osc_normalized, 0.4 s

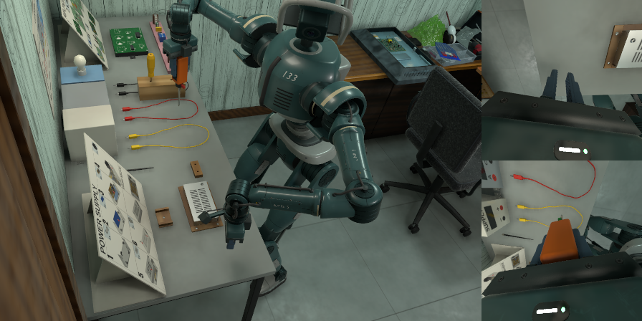R 309 -292 269, 0 1 -100, -99 -17 0, 42. L 433 309 99, 1 0 -100, -47 -89 0, 18. Base. Camera 878 861 1129, -44 -56 -70, -85 51 12

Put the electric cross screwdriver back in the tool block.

[-0.175, -0.553, 0.019, 0.004, -0.007, -0.303, 0.49, 0.000, 0.000, 0.000, 0.000, 0.000, 0.000, 0.68, 0.000, 0.000, 0.000]
